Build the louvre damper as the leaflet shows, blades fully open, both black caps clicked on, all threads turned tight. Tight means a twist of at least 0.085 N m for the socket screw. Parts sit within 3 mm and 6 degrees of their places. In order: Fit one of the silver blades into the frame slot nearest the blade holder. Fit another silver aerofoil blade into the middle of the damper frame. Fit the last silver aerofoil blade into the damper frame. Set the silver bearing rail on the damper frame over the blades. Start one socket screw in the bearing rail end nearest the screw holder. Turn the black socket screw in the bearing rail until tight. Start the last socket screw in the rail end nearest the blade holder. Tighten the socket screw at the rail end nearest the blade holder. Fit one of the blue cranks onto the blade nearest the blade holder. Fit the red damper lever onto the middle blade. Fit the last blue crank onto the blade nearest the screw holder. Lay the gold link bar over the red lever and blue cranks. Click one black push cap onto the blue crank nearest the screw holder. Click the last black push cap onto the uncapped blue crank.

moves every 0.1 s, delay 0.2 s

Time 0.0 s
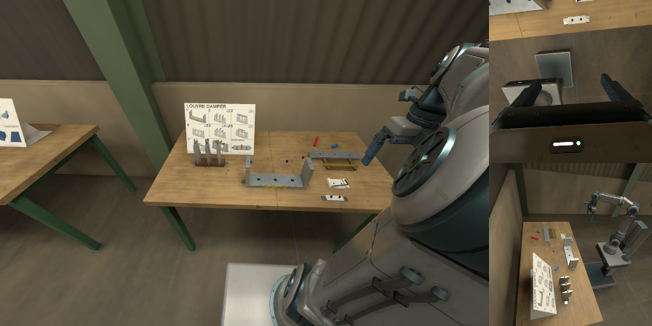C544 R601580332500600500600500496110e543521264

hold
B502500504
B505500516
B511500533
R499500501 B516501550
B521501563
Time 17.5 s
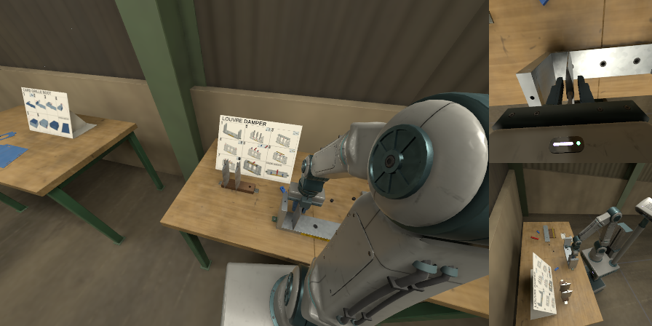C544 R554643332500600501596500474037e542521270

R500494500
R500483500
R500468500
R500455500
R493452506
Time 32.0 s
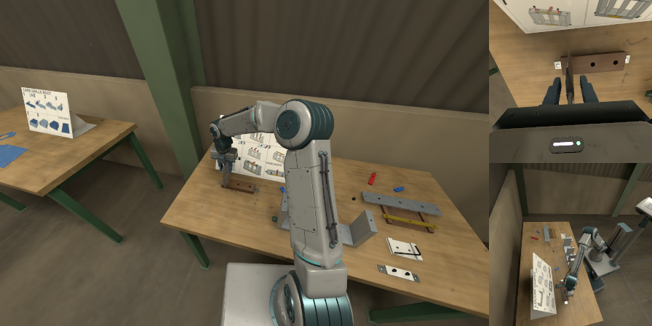C544 R479644385499600500596501474034e532546326

hold
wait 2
R500488500
R500474500
R500458500
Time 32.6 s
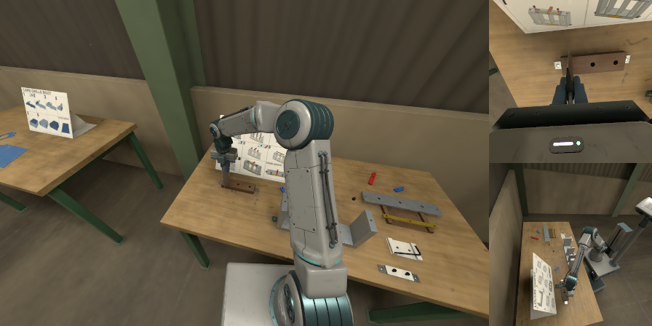C544 R479644385499600499596501474011e532546326

R503451499
R513455496e511485482
R527466492
R542482489
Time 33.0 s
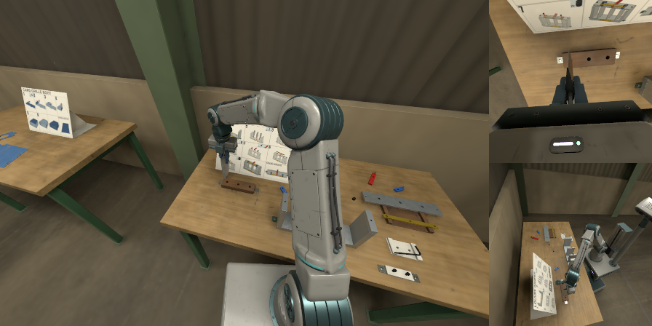C544 R480627385499600500597501474011e533541321

R550493487
R554500486
R555501486
R555502485
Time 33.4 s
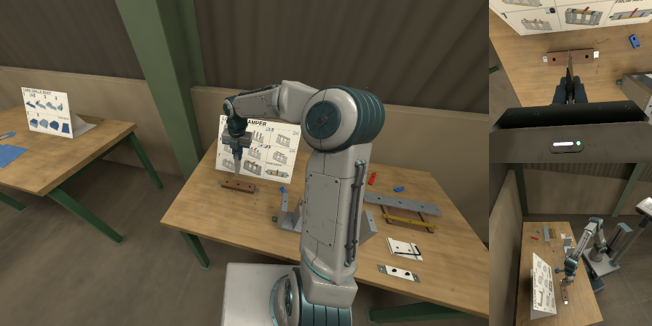C544 R494620381498600500596502474011e541534311

R554502485
R554502485
R554502486e512492477
R555502486
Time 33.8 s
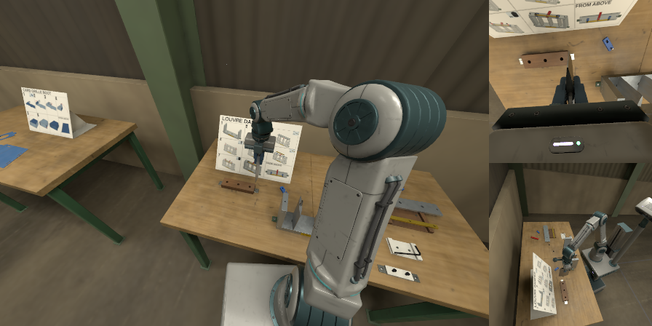C544 R519621375498600500596502474011e547529299

R555502486
R554502485
R554502485
R555502486
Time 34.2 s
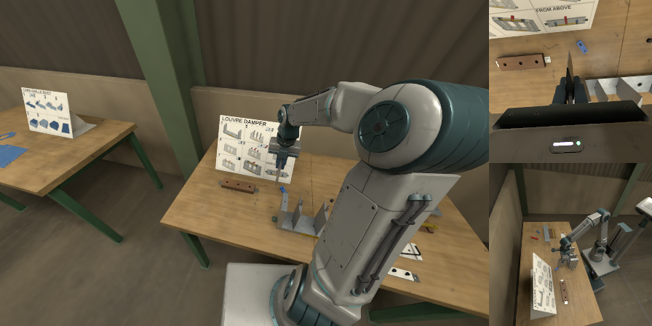C544 R541622369498600500596502474011e551526290

R555502485
R554503483
R553503481
R551503478
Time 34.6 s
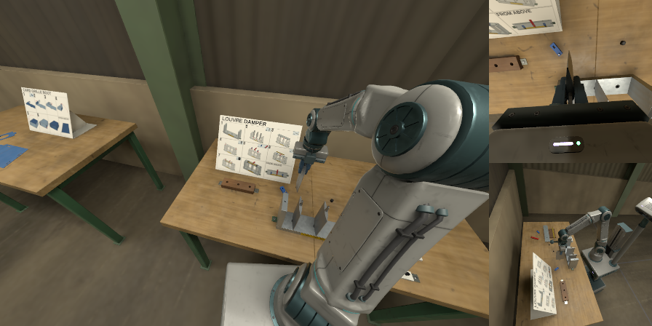C544 R564623363498600500596502474011e553525285

R549504474
R544505468
R538506462
R528506455
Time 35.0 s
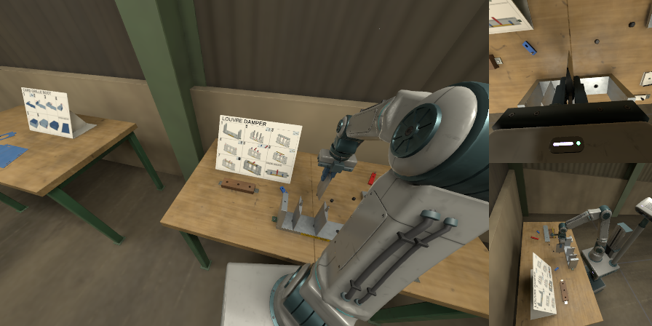C544 R584625354499600501596501474011e556524281

R519508449
R512510446
R508512449
R504514462
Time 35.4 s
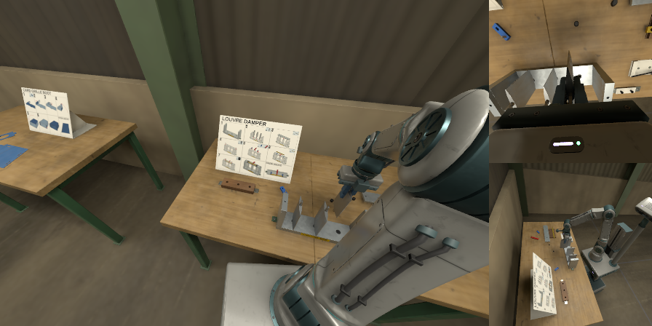C544 R594628338499600501596501474011e553522274

R502516477
R501511491
hold
R500500500
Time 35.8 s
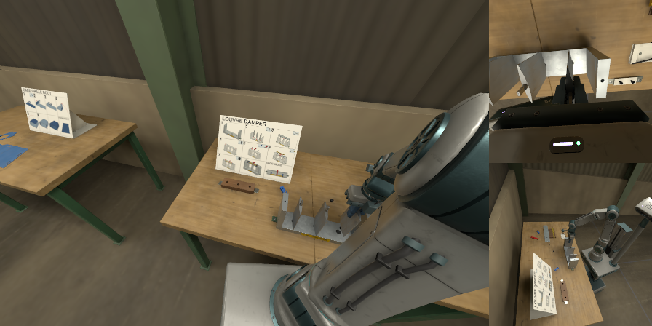C544 R597633322499600501596501474011e548521270

hold
hold
R500505500
R500510500
R500510500
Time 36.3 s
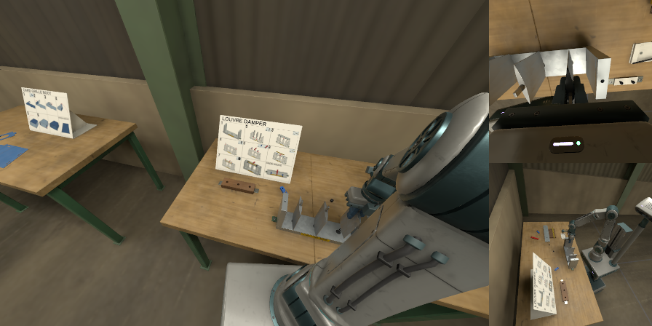C544 R597635321499600500596501474011e549522270

R500506500
R500505500
R500506500
R500508500
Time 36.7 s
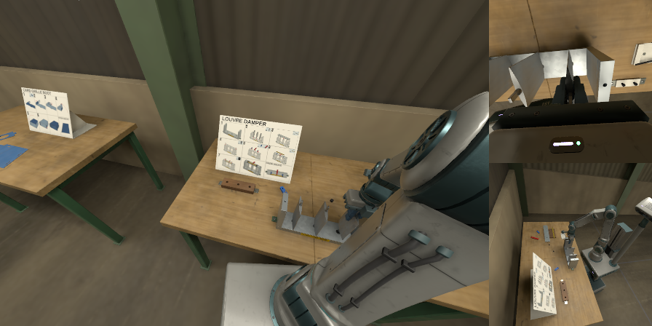C544 R597638321499600500596501474011e551522271

R500509500
R500510501
R500509500
R500505500
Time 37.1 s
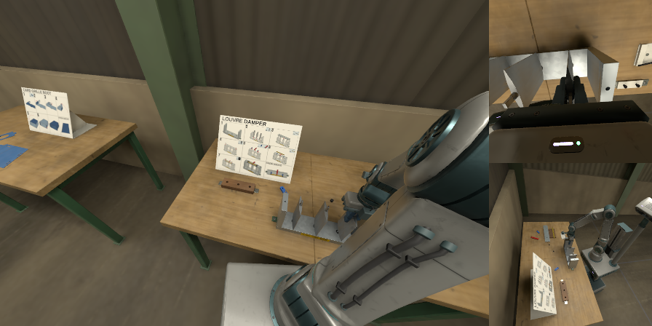C544 R597641321499600500596501474011e553522273

hold
hold
R500501500500500500523
hold
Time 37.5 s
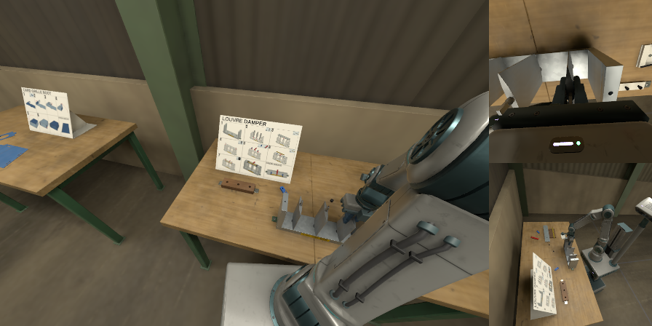C544 R597644321499600500596501474011e555523274

hold
hold
R500494500
R500483500
R500469500
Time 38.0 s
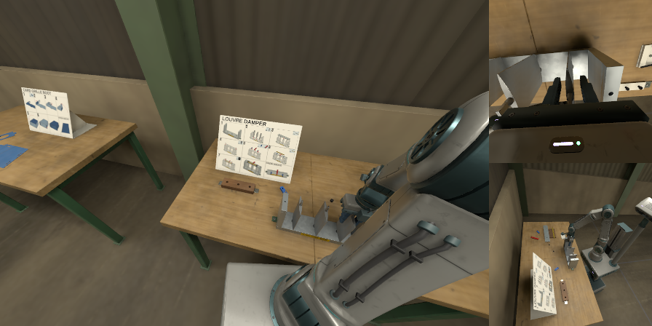C544 R597644321499600500596501474034e555523274

R499456500
R507454503500505500504
R521461509500514500500
R536476514500522500505
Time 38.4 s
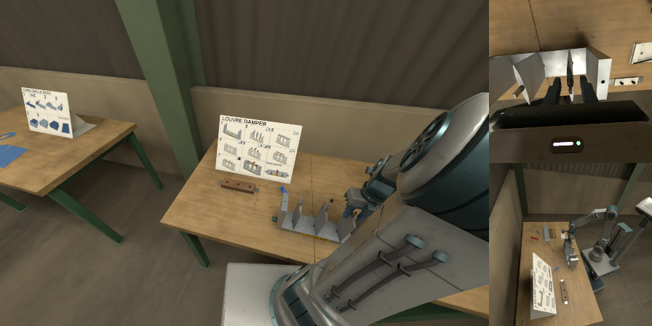C544 R597635321500600500596501474034e547521269

R546491518500526500500
R549503519500526500505e546508519
R551509520500525500500
R551512520500524500506
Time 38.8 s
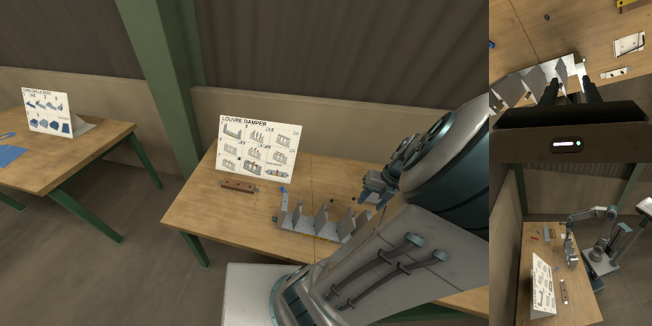C544 R609621326500600501586501450044e552522271

R550513520500524500500
R550513520500524499505
R550513520500523499500
R550513520500523499505
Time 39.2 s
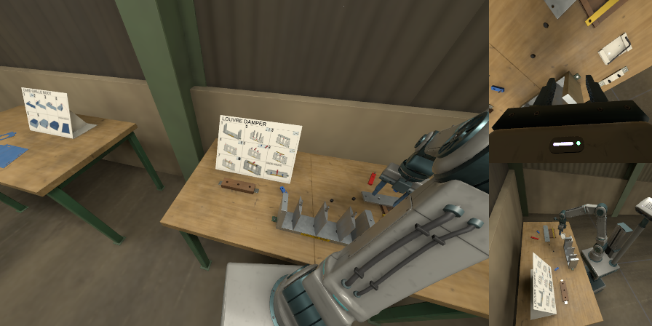C544 R629626334499600500564501423055e571528280

R550514520500523499500
R550514520500523499506
R549514520501523499500
R549516520501524500505
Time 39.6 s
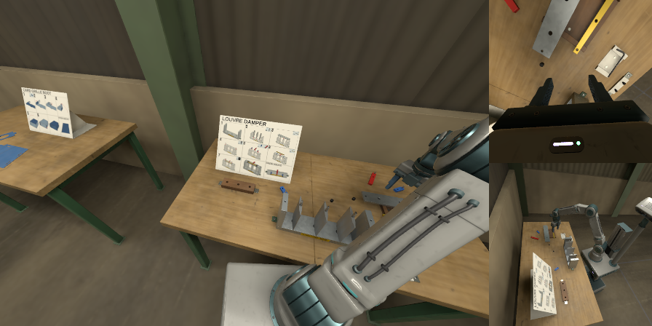C544 R650631342499600500536500407065e587537290

R548518519501524500500
R546523518500524499504
R542528517500524499500
R531530514500519499500
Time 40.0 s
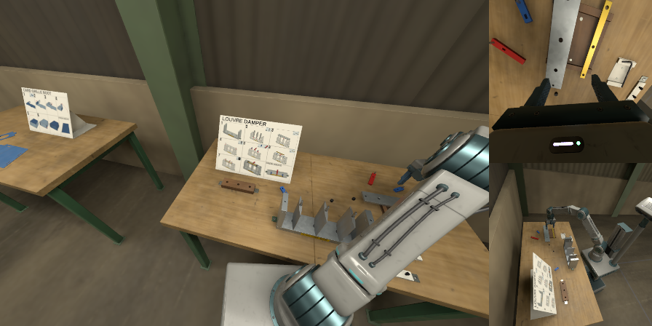C544 R669638350499600500503500400076e601553300

R517529508500512499500e516528507
R505521502501505499500e508512501
hold
R500502500
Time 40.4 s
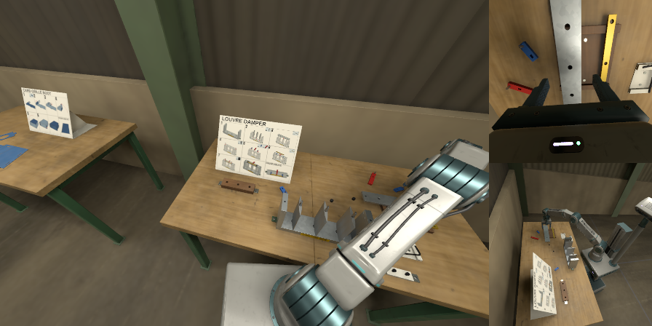C544 R682648355499600500478499402080e610570307

R500499501500500500500
hold
hold
hold
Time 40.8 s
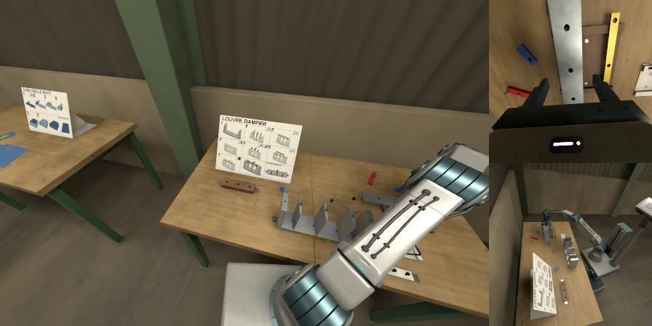C544 R682652355500600500475500403080e611570307

hold
R499500500
R499500499
hold
hold
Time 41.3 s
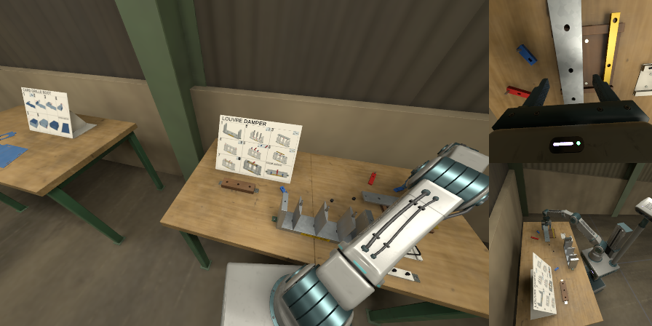C544 R682652355500600500475500403080e611570307

hold
R500508500
R500518500
R500530500
R500533501
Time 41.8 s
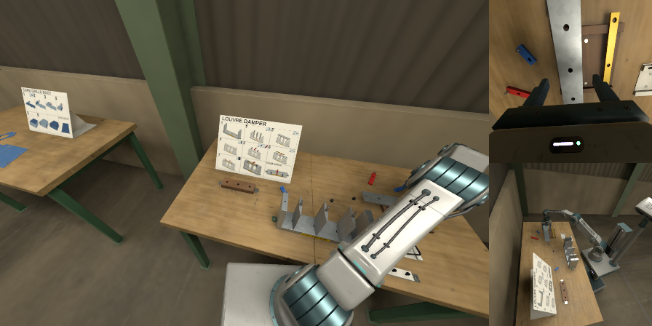C544 R682652355500600500475500403080e612570307

R499529500
R500520500
R500510500
hold
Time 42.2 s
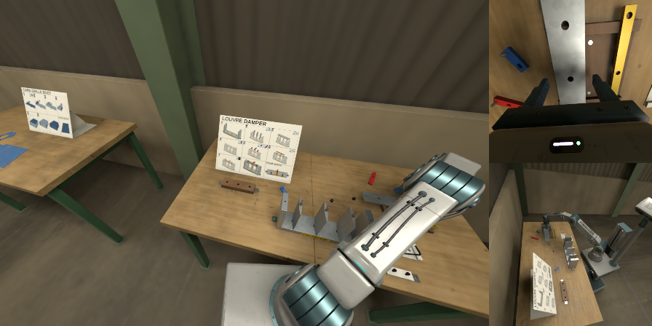C544 R682663355499600500475500403080e613575308

hold
R500499500500500500460
R500500500500500500460
R500500500500500500460
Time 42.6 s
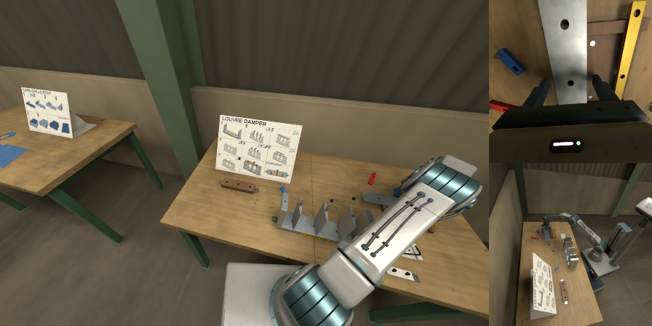C544 R682667355500600500475500403080e614576309

R500500500500500500490
R500500500500500500490
R500500500500500500490
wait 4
R498489500
R495478500
R481468499
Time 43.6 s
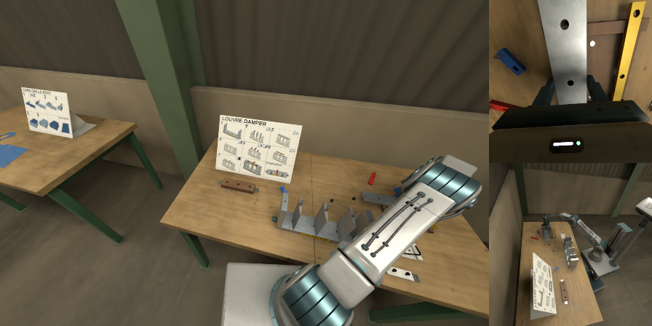C544 R682667355500600500475500403058e614576309

R464467498
R454467498
R451470498
R452473497
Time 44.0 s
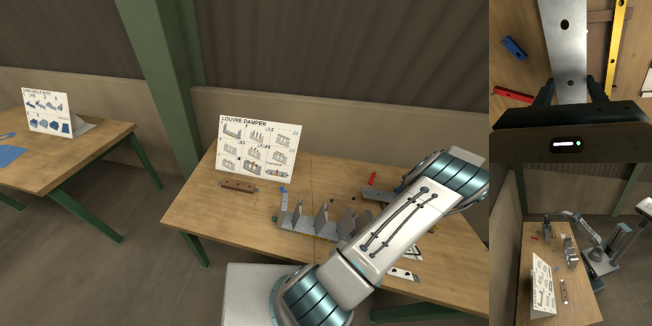C544 R675657354500600500475500403058e607565307

R451473497e467463487
R450473495e467465485
R450473494e465468484
R450474493e464470483
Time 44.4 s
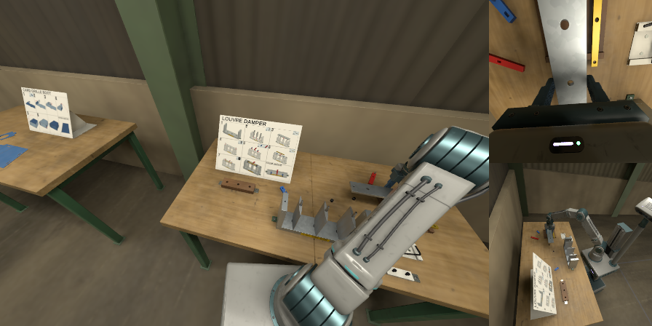C544 R658647354500600500475500403058e594548303

R451475491
R451475488500501500500
R452475486
R452475485
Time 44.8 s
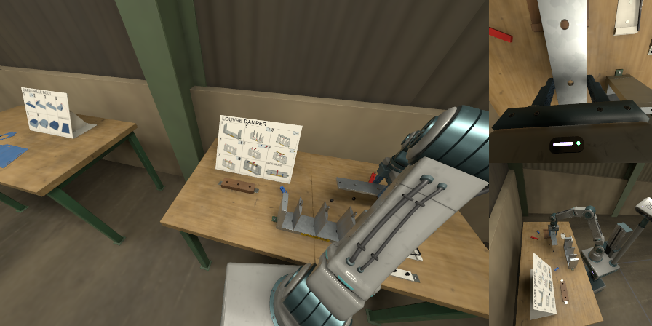C544 R636636351500600500475500403058e579536296

R452476484
R452477482499500501500
R452477480
R453478479
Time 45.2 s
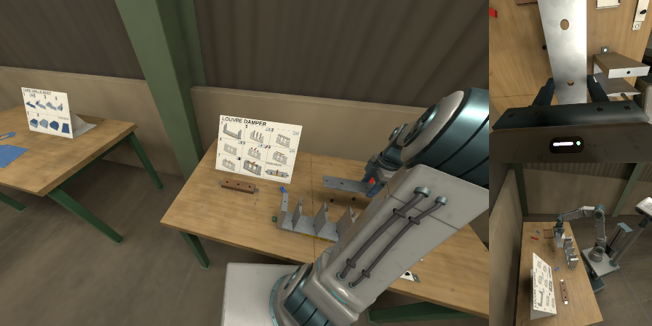C544 R616626345500600501474501403058e563527285

R453480479
R452483478
R452488478
R454500479
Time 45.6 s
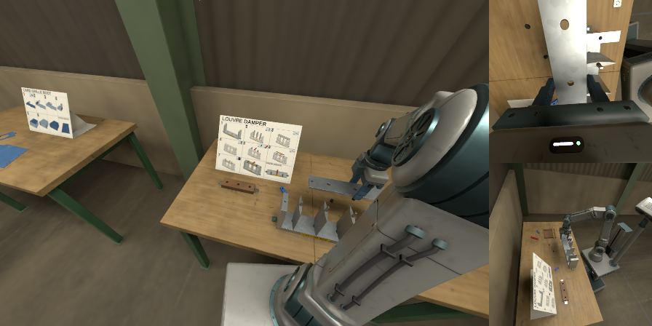C544 R597617337500600500474500403058e548522272

R459512481
R473521488
R488522494
R497514499
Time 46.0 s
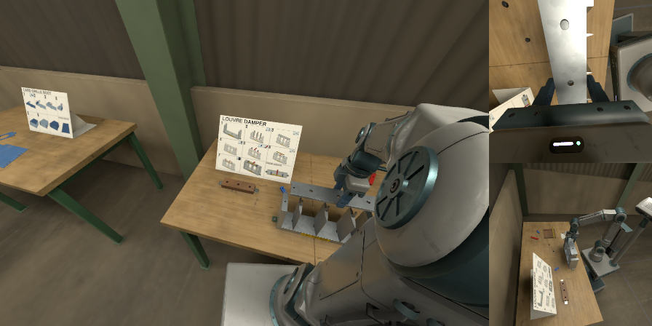C544 R578617328500600500474500403058e537521259

R500505500
hold
hold
hold
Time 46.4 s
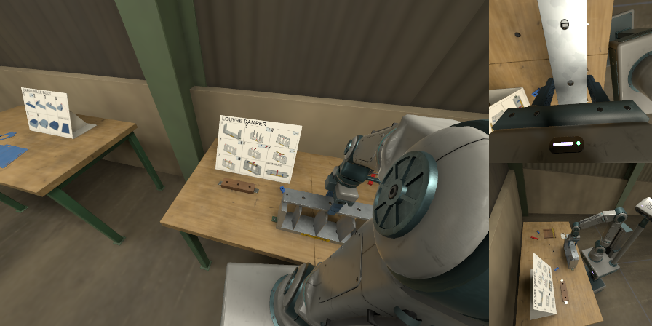C544 R575623326499600500474500403058e537521259

hold
R500502500
R500504501500501501500
R500505501
R500505500
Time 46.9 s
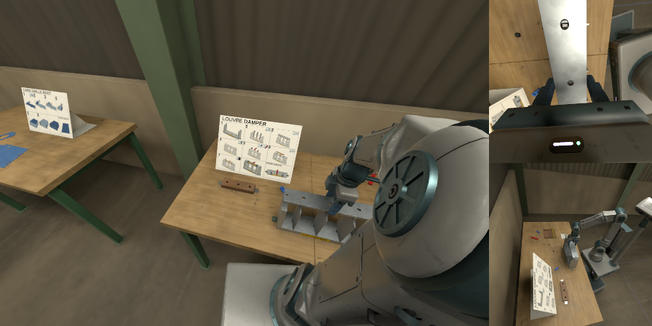C544 R575624326499600500474500403058e537521260

R500505499
R500506500
R500508500
R500510500
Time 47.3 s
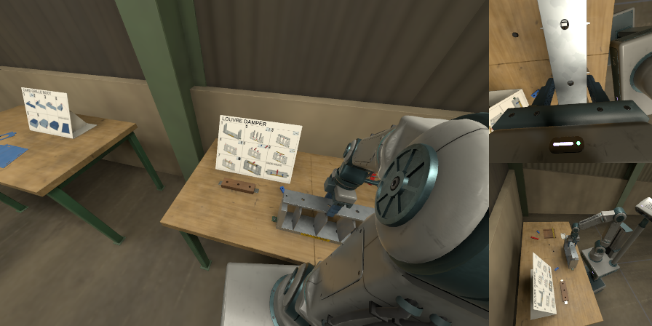C544 R575626326499600500473499404058e538521261

R500511500
R500511500
R500507500
hold
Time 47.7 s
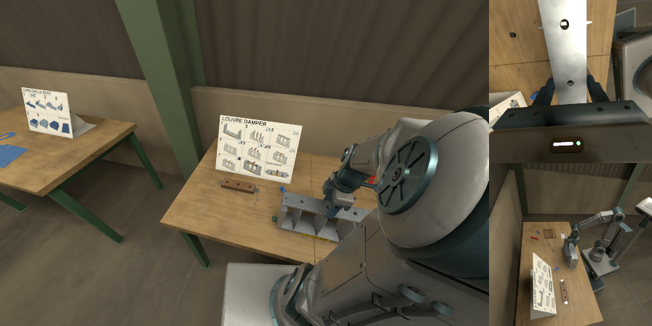C544 R575630327499600500473499404058e540521263

hold
R500501500500500500520
hold
hold
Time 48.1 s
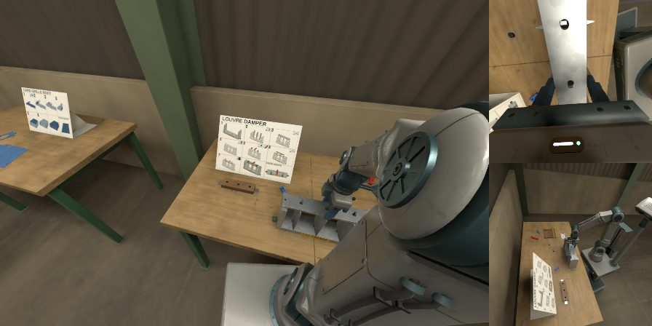C544 R575632327499600500473500404058e541521264

hold
R500498500
R500488500500499500500
R501477498500495500492
R508472488500481500500
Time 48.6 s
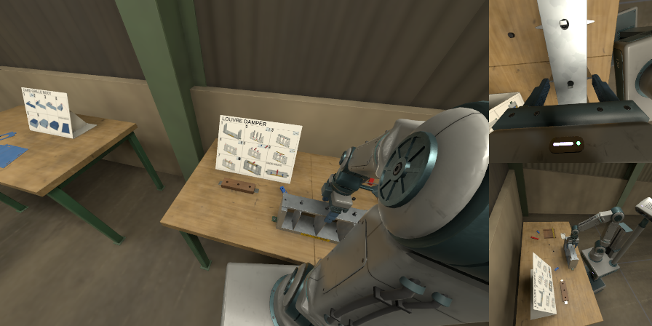C544 R575632327499600500473500404078e541521264

R516476477500466500488
R523487466500457500500
R526497460500455500488e490502485
R529506457500454499500
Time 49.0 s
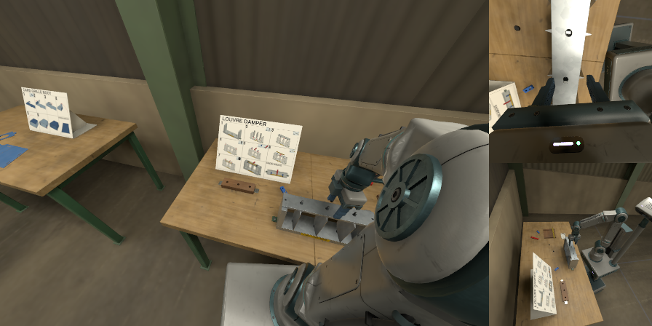C544 R577624324499600500490500400058e536521257

R531510457500454499490
R534512459499453499500
R537512463499453499492
R540513469499453499500
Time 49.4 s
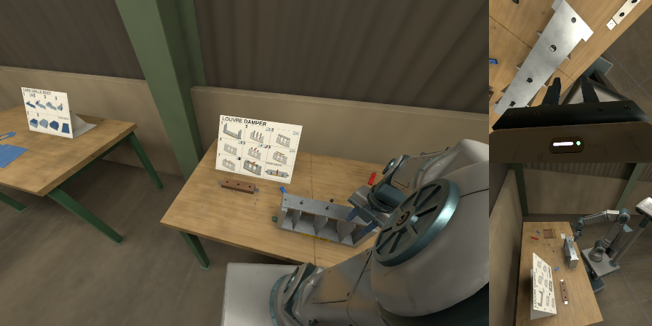C544 R590623305500600501558501418036e533522252

R543514474500454500500
R548515482500454500500
R551516488500454499500
R551521493499453499500
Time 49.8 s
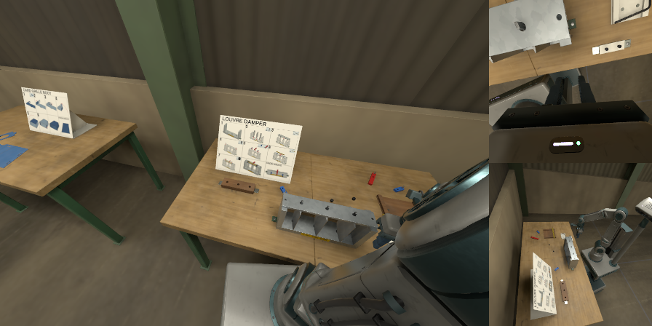C544 R605628292500600500595500470028e541521256

R547527495499454499500
R539538498500456499500e549513535
R528544499500460499500
R516542499500471499500
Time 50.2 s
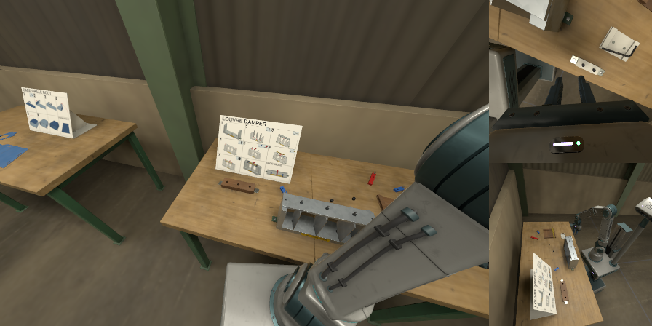C544 R625637288500600500594500533028e557523273

R507533500500484499500
R501519501501494499500
hold
R499501500500500500500
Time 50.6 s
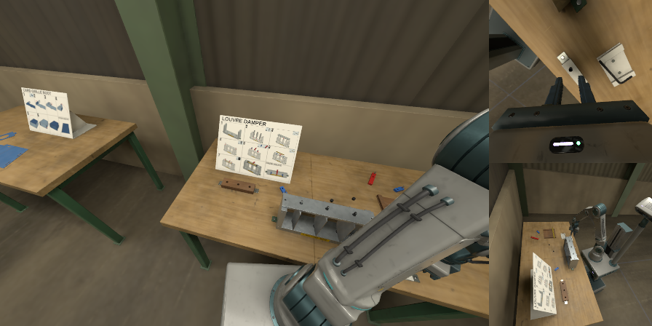C544 R632651287500600500573500568028e573528281

R500500500
hold
R500504500
R499510500
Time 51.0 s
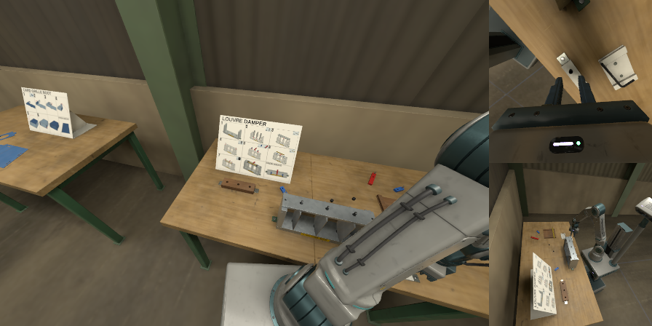C544 R633655287500600500572500570028e574529281

R499518500
R500525501
R500525500
R500519500
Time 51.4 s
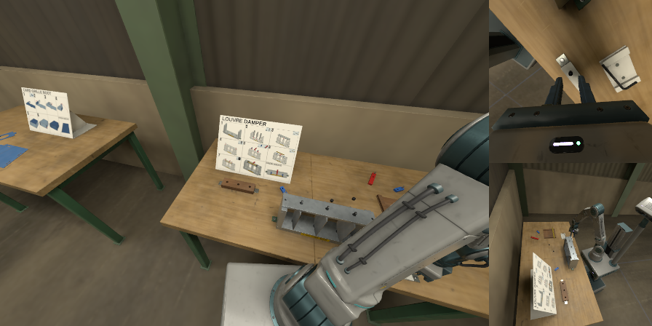C544 R632658287500600500572500570028e577530283

R500511500
hold
hold
hold
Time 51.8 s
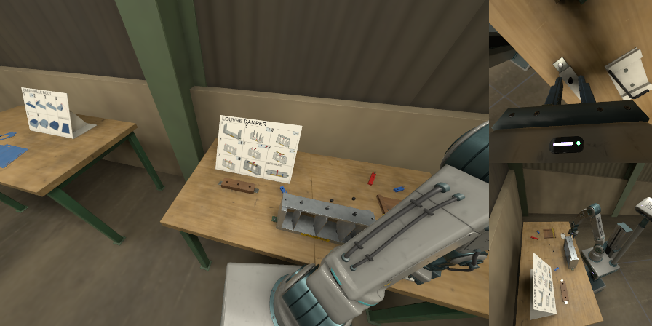C544 R632666287500600500572500570028e583534285

R500500500500499500472
R500500500
R500500500500500500500
hold
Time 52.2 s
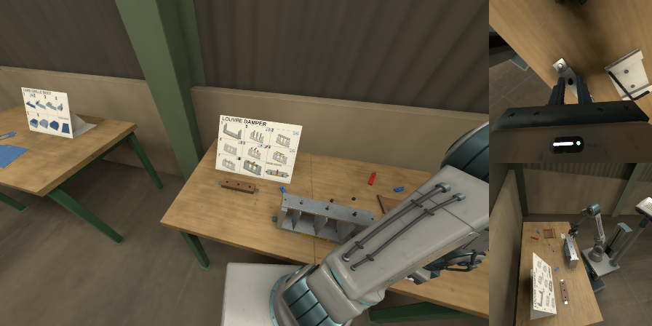C544 R632667287500600500571500570020e583534285

hold
hold
R500487500
R499473500500499500500
R497458503500492500500
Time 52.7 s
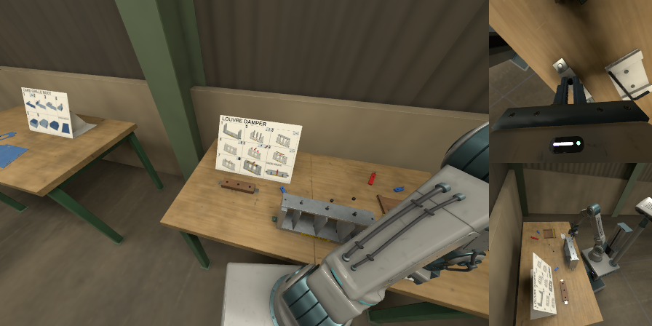C544 R632667287500600500571500570009e583534285

R494451508500484500500
R489449516500476500500
R482451523500472500500
R477455529500470501500
